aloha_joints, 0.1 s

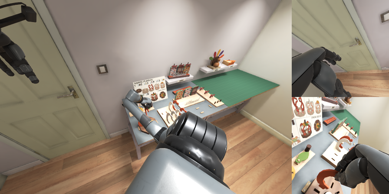R joints 12 18 13 82 -25 -107 99, 438 -547 196, -3 -6 -100, -49 -87 6, 0, tips 16 38 123, 24 55 124, 6 54 125, -13 42 57. L joints 114 35 -68 65 -100 90 -125, 589 -78 661, 0 0 -100, -100 0 0, 96, tips 17 13 122, 29 -106 123, 6 -107 125, -18 -107 121. Torso joints 830. Camera 100 -68 813, 44 -62 -65, -81 -59 0
[1.984, 0.602, -1.186, 1.138, -1.753, 1.573, -2.185, 1.00, 0.017, 0.013, 0.122, 0.029, -0.106, 0.123, 0.006, -0.107, 0.125, -0.018, -0.107, 0.121, 0.202, 0.322, 0.224, 1.423, -0.433, -1.861, 1.734, 0.00, 0.016, 0.038, 0.123, 0.024, 0.055, 0.124, 0.006, 0.054, 0.125, -0.013, 0.042, 0.057, 0.830]

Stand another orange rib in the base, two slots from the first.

[1.982, 0.603, -1.186, 1.142, -1.753, 1.571, -2.182, 1.00, 0.017, 0.013, 0.122, 0.029, -0.106, 0.123, 0.006, -0.107, 0.125, -0.018, -0.107, 0.121, 0.199, 0.316, 0.194, 1.381, -0.419, -1.829, 1.782, 0.00, 0.022, 0.076, 0.102, 0.022, 0.036, 0.114, 0.006, 0.033, 0.112, -0.013, 0.041, 0.057, 0.831]
